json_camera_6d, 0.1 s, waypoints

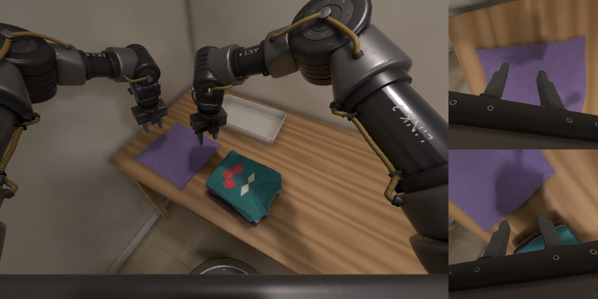R -59 -41 660, -10 56 82, 88 -34 34, 45. L -286 -90 733, -21 48 85, 79 -42 44, 46. Base. Head 0 52. Camera 644, 0 -61 -79
{"right": {"position": [-0.059, -0.041, 0.660], "rotation": [-0.466, -0.755, 0.461, 0.879, -0.336, 0.338], "gripper": 0.045}, "left": {"position": [-0.286, -0.090, 0.733], "rotation": [-0.570, -0.767, 0.296, 0.795, -0.422, 0.436], "gripper": 0.046}, "base": [0.000, 0.000, 0.000], "head": [0.000, 0.909]}

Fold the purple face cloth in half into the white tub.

{"right": {"position": [-0.080, -0.029, 0.673], "rotation": [-0.614, -0.694, 0.376, 0.779, -0.460, 0.426], "gripper": 0.044}, "left": {"position": [-0.294, -0.092, 0.755], "rotation": [-0.660, -0.721, 0.212, 0.710, -0.506, 0.490], "gripper": 0.046}, "base": [0.000, 0.000, 0.000], "head": [-0.016, 0.910]}
